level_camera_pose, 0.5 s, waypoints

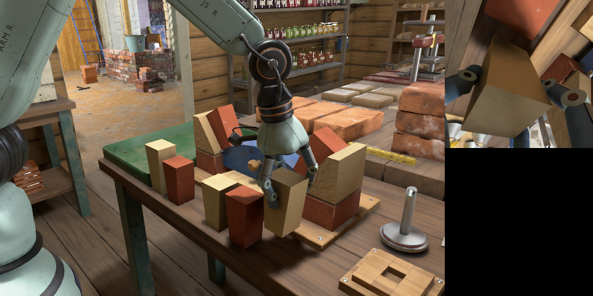R 121 326 588, 20 98 1, 72 -15 67, 47, tips 0 -53 147, 16 14 149, -15 14 149. Base. Camera 454, -2 37 93, 100 4 0
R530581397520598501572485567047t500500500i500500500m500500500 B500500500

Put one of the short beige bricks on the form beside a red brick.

R535559412510599512573485566032t500531494i488483491m511484493 B499500500
